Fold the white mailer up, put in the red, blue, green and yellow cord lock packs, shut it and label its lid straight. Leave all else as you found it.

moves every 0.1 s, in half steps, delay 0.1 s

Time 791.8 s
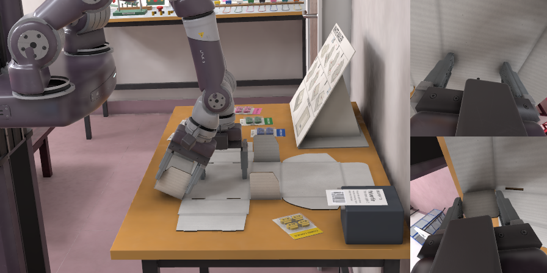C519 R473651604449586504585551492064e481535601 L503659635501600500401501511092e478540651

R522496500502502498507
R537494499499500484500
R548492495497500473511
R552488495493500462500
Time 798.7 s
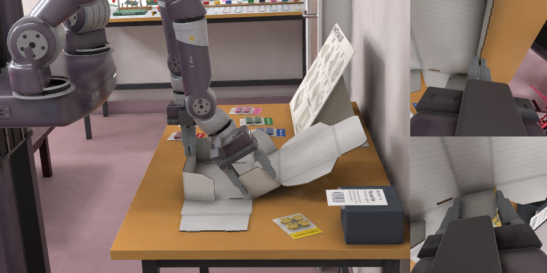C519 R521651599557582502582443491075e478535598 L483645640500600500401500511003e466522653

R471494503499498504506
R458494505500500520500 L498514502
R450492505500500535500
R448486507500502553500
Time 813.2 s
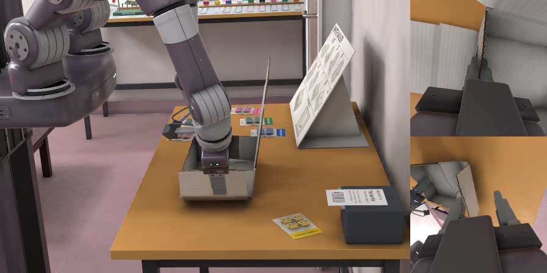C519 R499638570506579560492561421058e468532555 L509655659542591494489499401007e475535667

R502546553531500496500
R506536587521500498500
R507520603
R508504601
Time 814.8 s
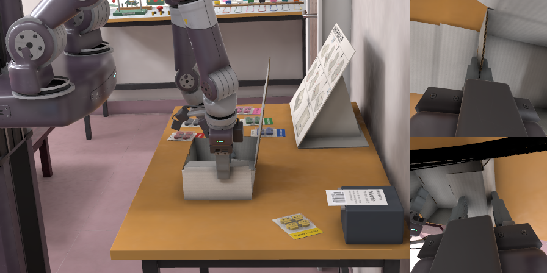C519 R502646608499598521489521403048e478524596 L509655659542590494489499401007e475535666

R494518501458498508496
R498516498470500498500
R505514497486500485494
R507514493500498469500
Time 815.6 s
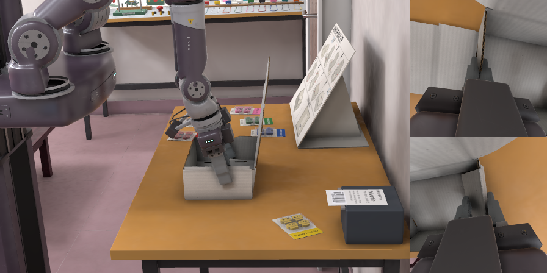C519 R504651607530595504492506400032e479526604 L509656659542591494489499401007e475536667

R506524491484506452500
R504520491480506464500
R502514490487504483500
hold
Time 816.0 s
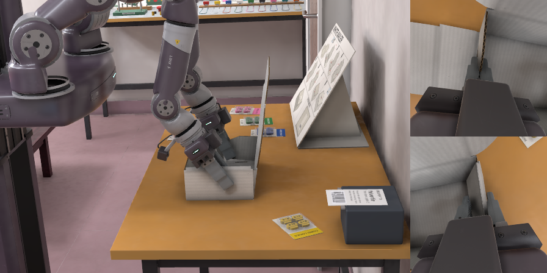C519 R505653606557582496491502400032e481536610 L509656659542590494489499401007e475536666

Re519510510
hold
hold
hold
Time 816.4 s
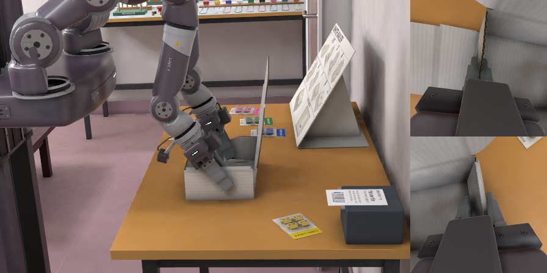C519 R505653606558582496491501400031e481537611 L509656659542590494489499401007e475536666

hold
hold
hold
hold
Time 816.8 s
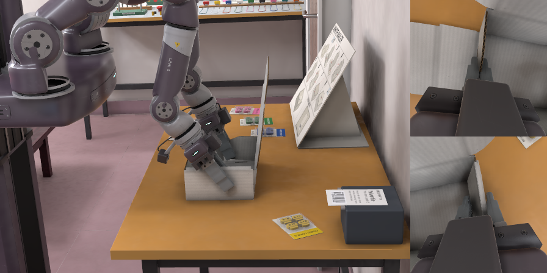C519 R505654606558582495490501400031e481538611 L509656659542590494489499401007e475536666

R500506498498500502497
R500510498498500502495
R501514496
R501518496500502500496
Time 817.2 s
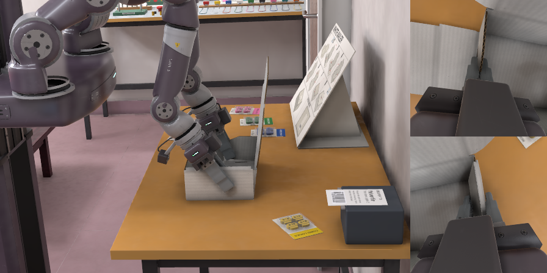C519 R505654605557582495491501400027e481538611 L509656659542590494489499401007e475536666

R501520496
R501520496498500502490
R499518492498500502490
R498520489498500502490 L500508502502500498510
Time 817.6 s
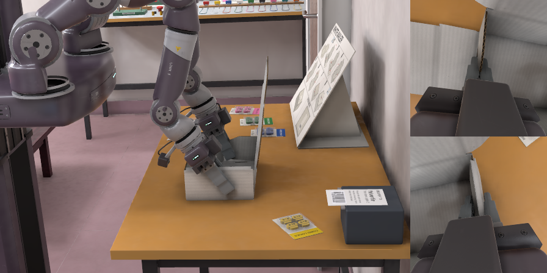C519 R505656605558582495490501400021e482540610 L509656659542590494489499401007e475536666

R498520489498500502490 L500504502502500498506
R499518492498500500491 L502494500
R499518494498500500491 L502492500500498500500
R499518494498500500496
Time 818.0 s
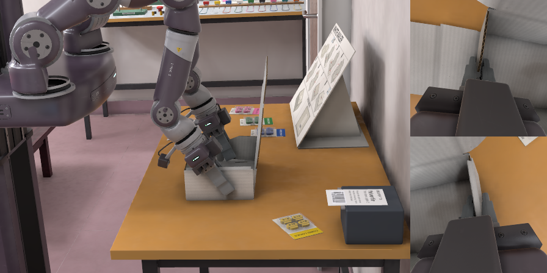C519 R505656604557582495490501401015e482540609 L509656660543590495489500401013e475536666

L500498498
R499518496
hold
R501520496498500500513
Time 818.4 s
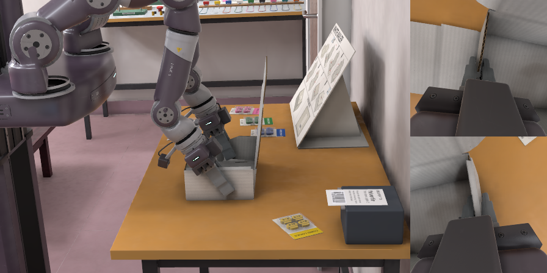C519 R505656604557582495490501401015e482540609 L509656660542590495490499401013e475536666

hold
R501516496
R501516494491500496500
R500516490480500496500
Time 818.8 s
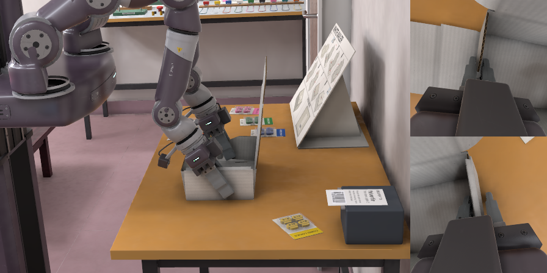C519 R505657603555583493490498401029e482540610 L509656660542590495490500401013e475536666

R500518490478500496500
R501520492482500497500
L500500500
hold
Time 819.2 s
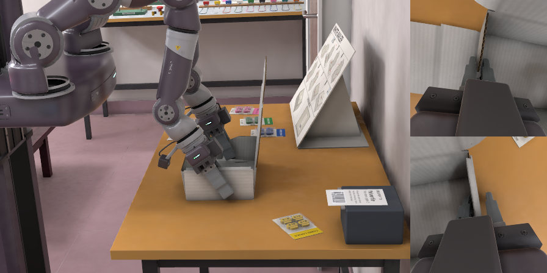C519 R505657602553583485491488401029e481540613 L509656660543590495490500401013e475536666

R502516498501500492500 L502498502
R504514501508500491497 L503496507500500500515
R504512503514502490500 L501494508
R503510505518502489493 L495486507500500500515
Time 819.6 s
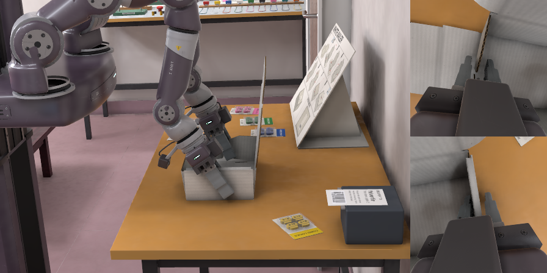C519 R505657603554584489491492401026e482540612 L510655661543590495490499401028e475535667

R504510501514500490500 L484450511502500502500
R502510498505500493493 L478418522501500506520
L488420541501500518500
L504442554501500529520
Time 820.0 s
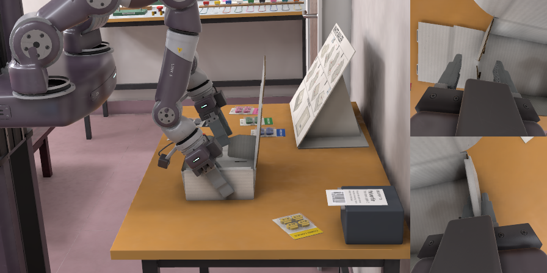C519 R505657604555583495490501401014e482540609 L506642666537593495490499401063e470521673

L511472549503500527500
L512496537502500521500
L509508528503498517500
L509506528503498515500
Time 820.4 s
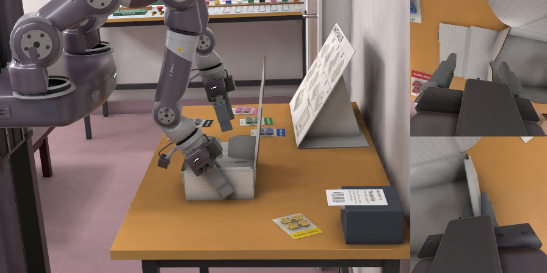C519 R505657604555583495489500401014e482540609 L509639674523597496490499401083e472518679

L509508528504498513500
L506510523502498513500
L505514527503498515510
L504532545501492518500
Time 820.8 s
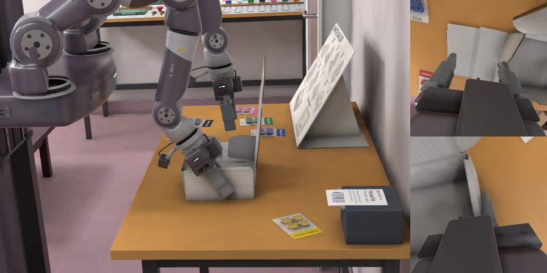C519 R505657604555583495489501401014e482540609 L511641681511599498491499400088e483518683

L504552558496486522506
L502550545491484515500
L500534522491486504500
L499516508494490501500
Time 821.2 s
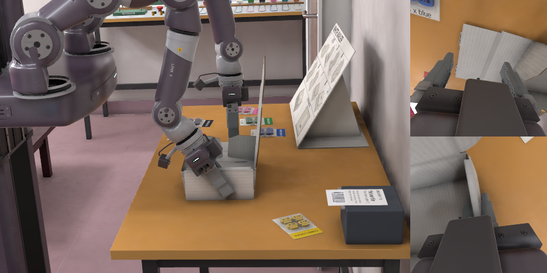C519 R505657604555583495489500401014e482540609 L511651690500600494502494400094e489528692

hold
L498498498
hold
hold
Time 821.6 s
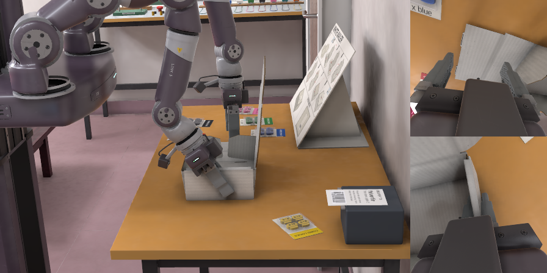C519 R505657604555583495489501401014e482540609 L511651690501600492504492400094e489529693

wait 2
L498500498
Le515494497
Le515494497
L500498498
hold
R502512498
R502514498
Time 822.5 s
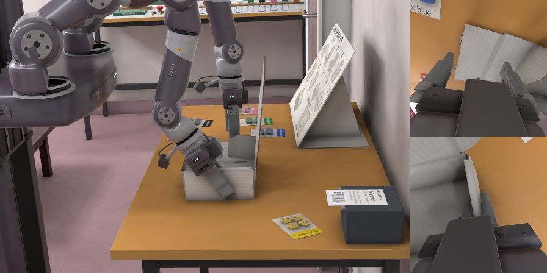C519 R505657604555583495489501401014e482540609 L511651690501600492504492400094e489529693

R502516500
R502518498
R502520498499498494493
R502520498499498494493
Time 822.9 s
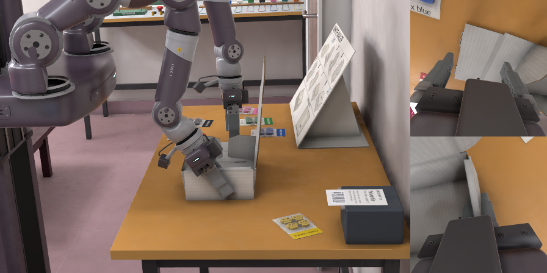C519 R505657604555583495490501401014e482540609 L511651690501600492504492400094e489529693

R502520498499500496493
hold
R502520498499500496509
hold
R502520498
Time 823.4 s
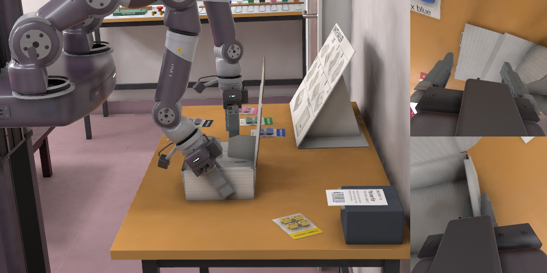C519 R505657604555583495490500400014e482540609 L511651690501600492504492400094e489529693

R502520498
R502522498
hold
R504520499
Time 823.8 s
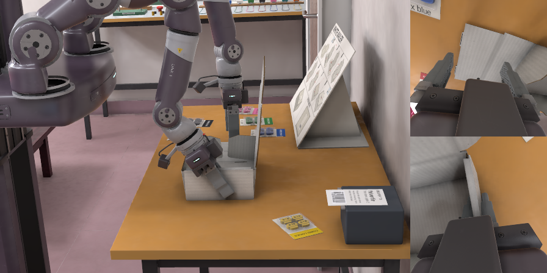C519 R505658604554584495490500400014e482540609 L511651690501600492504492400094e489529693

R504516499
R504514499
hold
hold
